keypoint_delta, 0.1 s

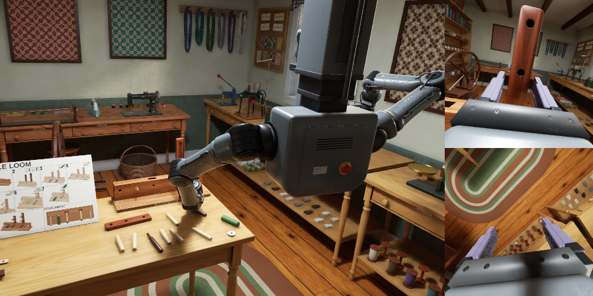R 695 454 1630, -10 99 11, 9 -10 99, 94. L -180 667 1658, -44 -27 86, 89 0 46, 58. Base. Camera 836, 2 33 95, 100 -6 0

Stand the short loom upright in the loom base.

L504497492 B500500500
